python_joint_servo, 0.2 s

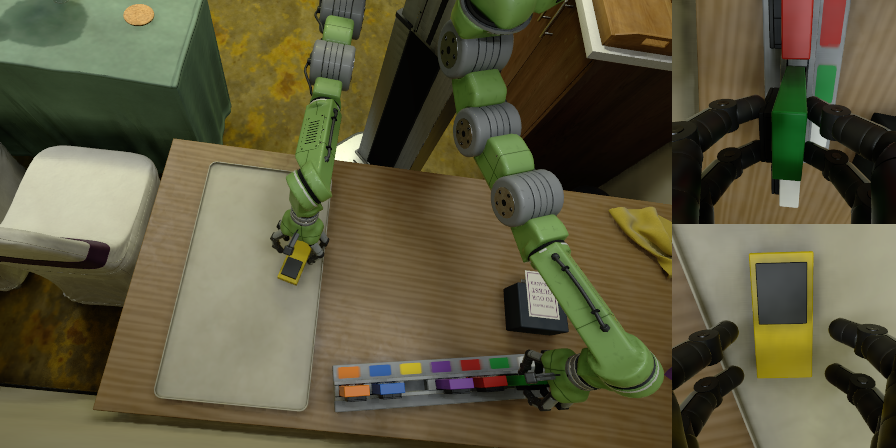R joints -45 49 32 17 31 -105 135, 550 261 60, 16 10 -98, 55 -84 0, 61, tips 19 -38 146, 18 39 147, -18 39 146, -18 -39 146. L joints 68 64 21 20 44 -123 31, 333 802 146, 6 8 -100, -55 -83 -10, 23, tips 18 19 146, 18 -20 146, -18 -20 146, -18 19 146. Torso joints 642. Base. Camera 731 505 981, -30 -24 -92, -80 60 10
right.servo_j([-0.786, 0.852, 0.553, 0.297, 0.535, -1.826, 2.353])
right.gripper.move(0.061)
right.move_thumb(0.019, -0.038, 0.146)
right.move_index(0.018, 0.039, 0.147)
right.move_middle(-0.018, 0.039, 0.146)
right.move_ring(-0.018, -0.039, 0.146)
left.servo_j([1.185, 1.123, 0.365, 0.341, 0.768, -2.147, 0.547])
left.gripper.move(0.023)
left.move_thumb(0.018, 0.019, 0.146)
left.move_index(0.018, -0.020, 0.146)
left.move_middle(-0.018, -0.020, 0.146)
left.move_ring(-0.018, 0.019, 0.146)
torso.move(0.642)
base.move(0.000, 0.000, 0.000)

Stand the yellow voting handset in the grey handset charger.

right.servo_j([-0.787, 0.835, 0.550, 0.304, 0.528, -1.809, 2.346])
right.gripper.move(0.062)
right.move_thumb(0.019, -0.039, 0.146)
left.servo_j([1.181, 1.124, 0.356, 0.342, 0.750, -2.140, 0.553])
left.gripper.move(0.009)
left.move_thumb(0.018, -0.003, 0.136)
left.move_index(0.018, 0.011, 0.132)
left.move_middle(-0.018, 0.011, 0.132)
left.move_ring(-0.018, -0.010, 0.132)
